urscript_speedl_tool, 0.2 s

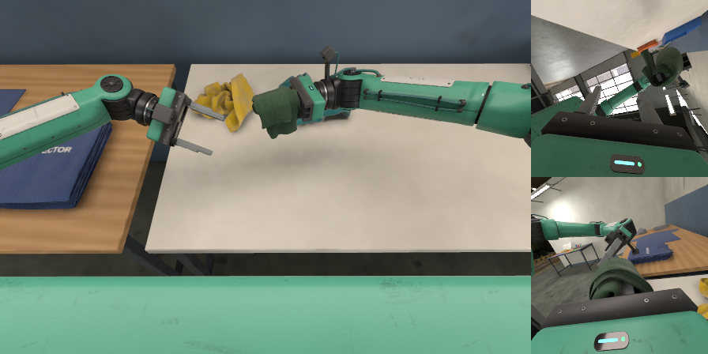R 0 401 449, -97 0 -24, -24 12 96, 7. L -112 410 369, 94 23 -27, 35 -53 77, 66. Base. Head 0 57. Camera 664, 0 84 54, 100 0 0

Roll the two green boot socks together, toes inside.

speedl(in_tool([0.016, 0.018, 0.001, -0.04, -0.01, -0.55]), a=5) # right
rq_move(242) # right
speedl(in_tool([0.021, 0.011, -0.003, -0.43, -0.03, -0.50]), a=5) # left
rq_move(101) # left
set_base([0.000, 0.000, 0.00])
set_head([0.00, 0.00])
